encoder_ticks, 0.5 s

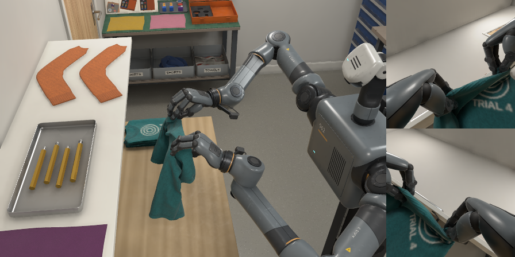R joints 29 106 -36 132 -27 -38 126, 581 -215 507, 85 16 -51, 50 9 86, 0, tips 15 38 123, 24 48 124, 6 52 125, -13 48 121. L joints 60 48 -63 115 -35 -50 101, 601 -64 508, 84 -42 -34, -31 15 -94, 0, tips 18 -35 124, 24 -52 125, 6 -52 125, -13 -48 121. Torso joints 734. Base. Camera 732 770 1273, -16 -75 -64, -97 22 -2
2379,3251,1640,3555,1745,1619,3486,0,15,38,123,24,48,124,6,52,125,-13,48,121,2735,2595,1328,3355,1648,1477,3200,0,18,-35,124,24,-52,125,6,-52,125,-13,-48,121,734,0,0,2048

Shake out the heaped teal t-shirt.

2389,3232,1634,3557,1761,1610,3455,0,22,76,102,22,26,112,6,40,119,-12,47,121,2749,2592,1317,3352,1651,1467,3206,0,23,-75,103,22,-27,112,6,-39,118,-13,-48,121,734,0,0,2048
